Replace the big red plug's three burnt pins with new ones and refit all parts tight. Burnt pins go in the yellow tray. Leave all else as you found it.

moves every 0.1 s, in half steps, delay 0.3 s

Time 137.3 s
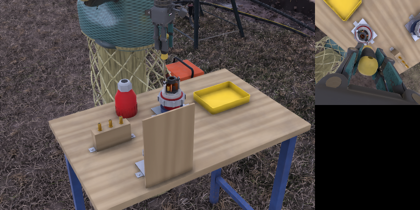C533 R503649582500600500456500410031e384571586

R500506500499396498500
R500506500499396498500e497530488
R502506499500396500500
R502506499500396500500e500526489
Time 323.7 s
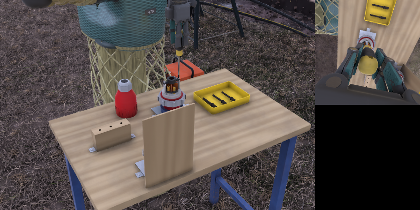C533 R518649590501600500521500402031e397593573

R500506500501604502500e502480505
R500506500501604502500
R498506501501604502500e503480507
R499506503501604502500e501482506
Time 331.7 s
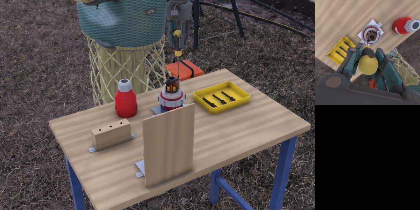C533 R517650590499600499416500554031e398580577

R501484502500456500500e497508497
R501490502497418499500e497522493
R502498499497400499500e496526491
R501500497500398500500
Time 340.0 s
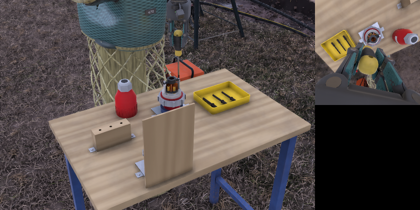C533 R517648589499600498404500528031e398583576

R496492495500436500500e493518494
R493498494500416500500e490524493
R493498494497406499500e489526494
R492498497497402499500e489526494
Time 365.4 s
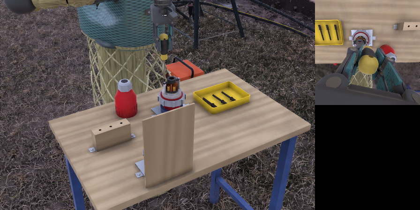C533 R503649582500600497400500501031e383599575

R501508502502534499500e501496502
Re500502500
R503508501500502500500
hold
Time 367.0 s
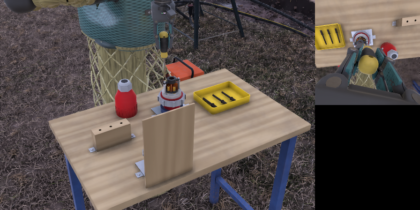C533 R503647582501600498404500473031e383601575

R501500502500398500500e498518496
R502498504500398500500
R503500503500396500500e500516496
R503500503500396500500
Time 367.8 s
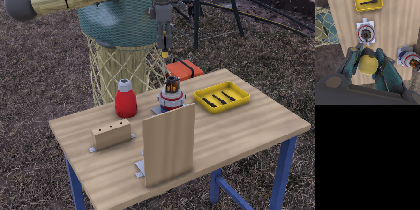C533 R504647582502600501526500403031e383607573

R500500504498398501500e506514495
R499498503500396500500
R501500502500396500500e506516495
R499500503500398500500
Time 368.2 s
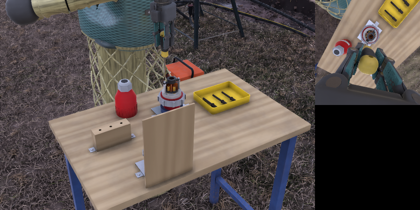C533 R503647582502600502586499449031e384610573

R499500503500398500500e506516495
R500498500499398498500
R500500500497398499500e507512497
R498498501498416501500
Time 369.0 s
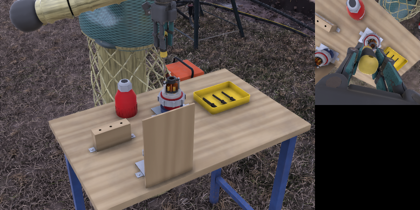C533 R503647583498600501564500576031e386614571

hold
R501504502
R499508503e495492502
R499512503e491486504
R501512502500506500500e497486503
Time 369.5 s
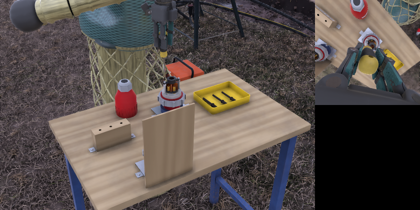C533 R503647583498600502560500580031e386614571

R503508501501542502500e496492502
R504506500501582502500e496492502
R504506500501600502500
R502506499500604500500e494486505
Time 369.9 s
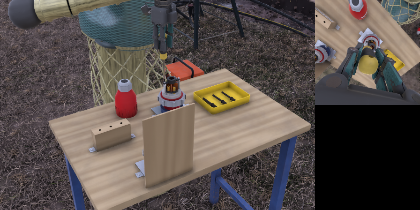C533 R503649583498600502570500571031e385612572

R502506499500604500500
R502506499500604500500e491494504
R502506499500604500500
R504506498500604500500e493492503
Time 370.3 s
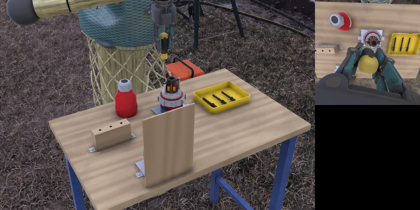C533 R503649583500600503599500512031e384609573

R502506499500604500500
R502506499502604499500e494490505
R501506497502604499500e495494504
R501506497502604499500
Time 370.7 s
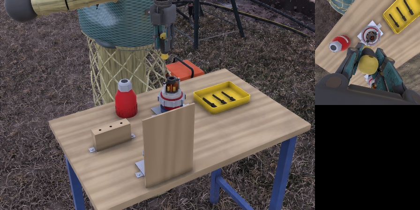C533 R504649583502600502573500432031e383606574

R501506497500606500500e497490503
R500506500501606502500
R499506498501604502500e501488502
R499506498501604502500
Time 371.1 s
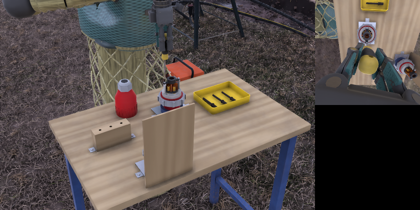C533 R504649582504600500504500400031e382603575

R499506498503604501500e501490502
R498506501500604500500
R498506501500604500500e503488503
R498506501503604501500
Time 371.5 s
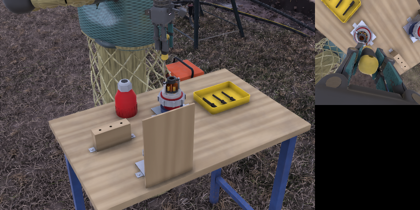C533 R503650582502600498432500426031e382600575

R500506500503604501500e507488501
R499506503501604502500
R499506503500604500500e503486503
R499506503502600499500
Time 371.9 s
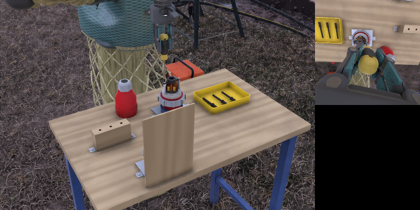C533 R503650582500600497400500495031e383596576

R501506502502568499500
R501506502500528500500
hold
R500506500502502499500
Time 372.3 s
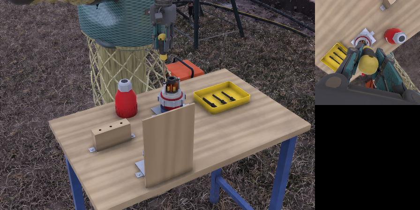C533 R502650582498600497417500555031e383593577

Re499510498
hold
hold
R503496501500500500500
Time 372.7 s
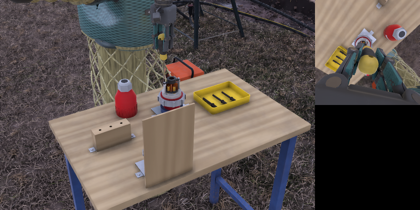C533 R502650582498600497420500560031e383592577

R503488501500492500500
R502486499500456500500e499506498
R500490500500418500500e497514497
R502496499500402500500e496518495
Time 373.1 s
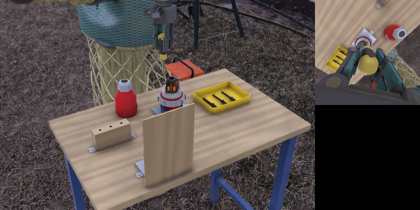C533 R503649582498600498419500558031e383592577

R502498499497398499500
R503498501497398499500e497516497
R503498503500398500500
R503500501500398500500e500520496
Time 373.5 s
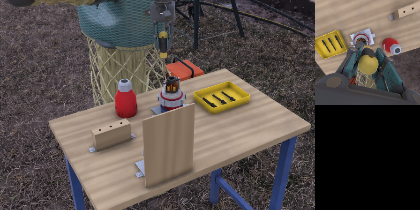C533 R503647582500600497400500504031e383595577

R503500501500398500500
R503500501500398500500e498520495
R503498503499398498500
R503500503499396498500e500518496
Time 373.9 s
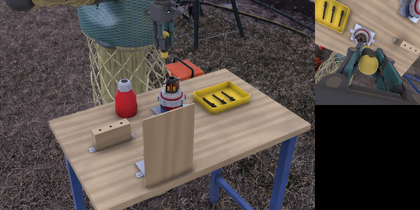C533 R503647582502600498433500426031e382599576

R502500504497396499500
R501500502498398501500e502518495
R501498502500398500500
R502498504500398500500e506516495
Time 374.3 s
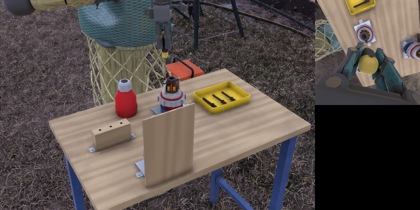C533 R504647582504600500505500400031e382603575

R500500504500398500500
R499500503499398498500e505516496
R499498503499396498500
R499500503498396501500e508514494
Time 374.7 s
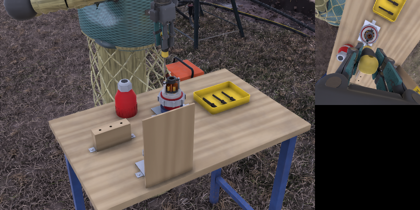C533 R504647583502600503573500432031e383606574

R501498502498398501500
R501500502500398500500e508514494
R499500503500398500500
R498500501500396500500e506514495
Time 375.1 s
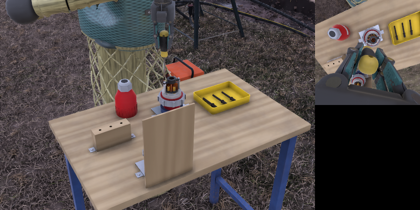C533 R503647583500600503600500503031e384609573

R498498501499400498500
R500500500500432500500
hold
R501498502500496500500
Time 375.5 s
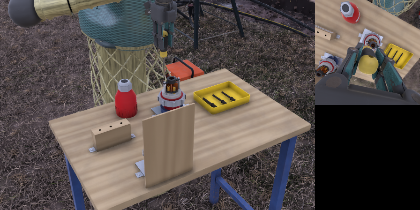C533 R503647583498600503576500565031e386611572

hold
hold
hold
R503504501
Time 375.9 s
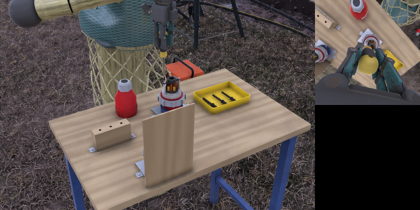C533 R503647583497600503561500580031e386611572

R503510501500498500500e499510498
R500514500e499514498
R500514500500508500500
R501508502500544500500
R502506504500582500500e497494503
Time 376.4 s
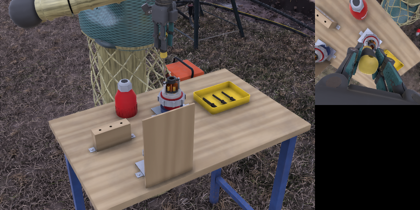C533 R503649583498600502560499580031e386613572

R503506503501600502500
R504506500501604502500e495492502
R504506498502604499500
R502506499500604500500e491494504
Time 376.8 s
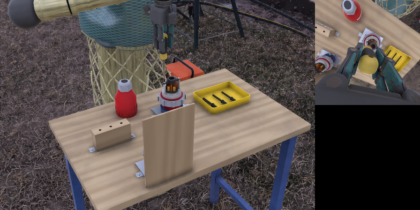C533 R503650583499600503587500549031e385611572

R503506501500604500500
R502506499500604500500e495492504
R504506498502604499500
R501506497502604499500e494490505
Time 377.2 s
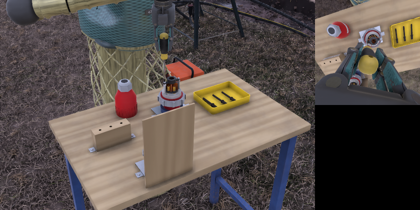C533 R503650583501600503599500483031e384609573

R501506497500604500500
R501506497501604502500e499490503
R501506497501606502500
R499506498501606502500e495490502
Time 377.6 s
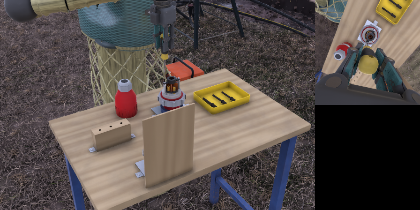C533 R504650583503600502551500414031e382606574

R499506498500604500500
R499506498500604500500e501492502
R500506500501604502500
R500506500501604502500e501486502
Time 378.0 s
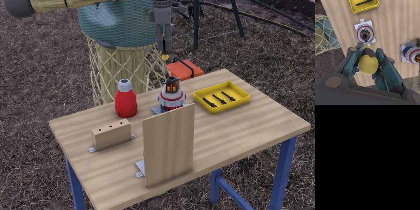C533 R504650582503600499484500401031e382604575

R498506501501604502500
R498506501502604499500e503488503
R498508501502604499500
R498508501503604501500e505488502
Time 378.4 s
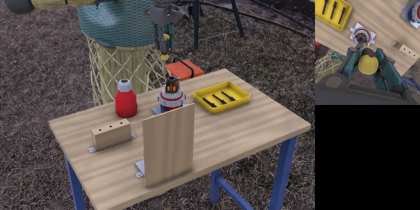C533 R503650582502600497419500441031e382600575

R499508503503604501500e503490501
R499508503503602501500e503488503
R499508503502570499500e503492503
R501508502500528500500
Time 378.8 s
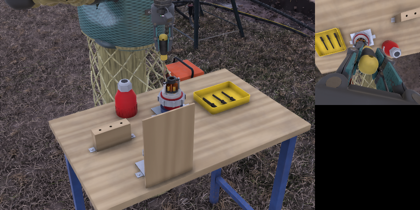C533 R503650582499600497403500524031e383596576

hold
hold
R500496500
R500488500502494499500
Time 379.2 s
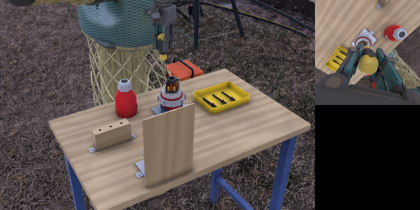C533 R502650582498600497420500560031e383595576

R502486499500458500500e497504499
R503490501499418498500e501512497
R503494501500400500500e496518495
R502498499500398500500
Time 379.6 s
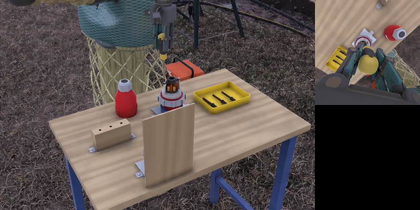C533 R502648582498600498417500555031e383595577

R504500498499398498500e497516497
R504500500497398499500
R503500503498398501500e496518495
R503498503500398500500
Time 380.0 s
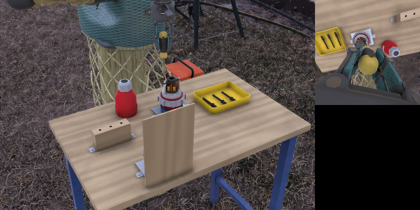C533 R503647582500600497400500494031e382597576

R503500501500398500500e500520496
R501500502499398498500
R502500504499398498500e498518496
R502498504498396501500
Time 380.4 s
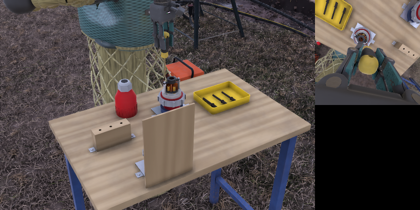C533 R503647582502600498433500426031e382600575

R502500504498396501500e506516495
R502500504500398500500
R501500502500398500500e502516495
R501496502499398498500
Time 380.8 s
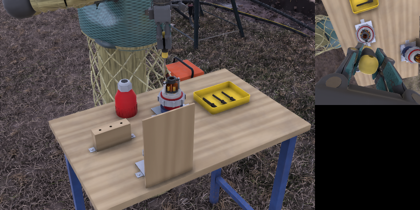C533 R504647582503600500514500401031e382605574

R499500503500398500500e506516495
R499500503500396500500
R499500503500396500500e506514495
R499498503499398498500
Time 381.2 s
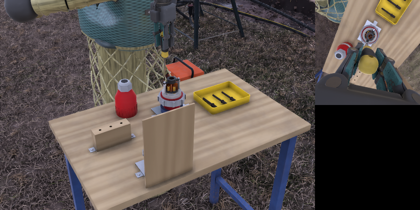C533 R504648582502600503573500432031e383607573

R499500503499398498500e509512496
R499498503498398501500e508514494
R500500500498398501500
R500500500500400500500e505512496
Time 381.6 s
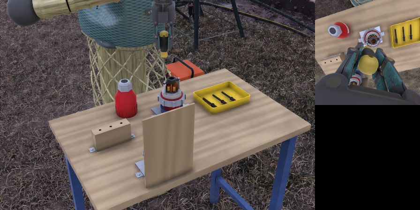C533 R503648583500600504600500503031e384610573

R498498501500432500500
R500498500500472500500
hold
hold
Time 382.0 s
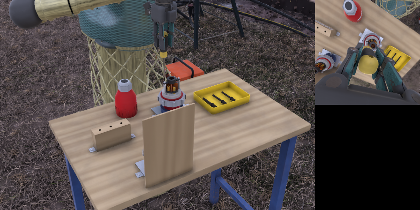C533 R503648583497600502565500576031e386613571

R501504502
R501510502
R501514502
R501514502500508500500
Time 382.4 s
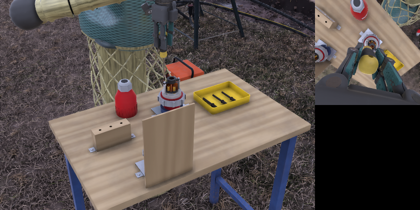C533 R503647583497600502561500580031e386613571

R501508502500544500500e498504501
R503506501500580500500e495498502
R503506501500598500500e493494503
R503506501500604500500
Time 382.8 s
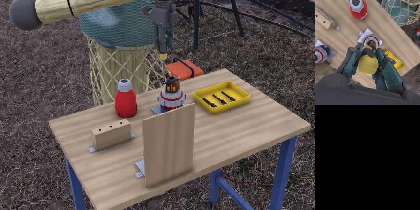C533 R503650583497600503566500575031e386614571

R503506501500604500500e491492504
R504506498500604500500
R504506498503604501500e493494503
R504506498500604500500
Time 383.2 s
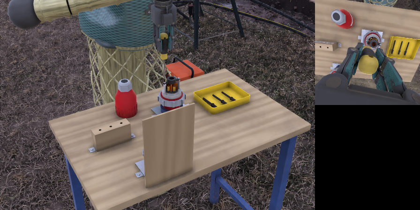C533 R503650583499600503598500522031e385612572

R502506499500604500500e491492504
R501506497500604500500
R501506497500604500500e497492503
R501506497501604502500
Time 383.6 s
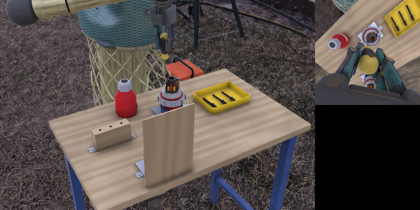C533 R504650583502600502580500440031e383609573

R501506497501604502500e499488503
R499506498501596502500
R499506498500576500500e499492503
R499506498500558500500
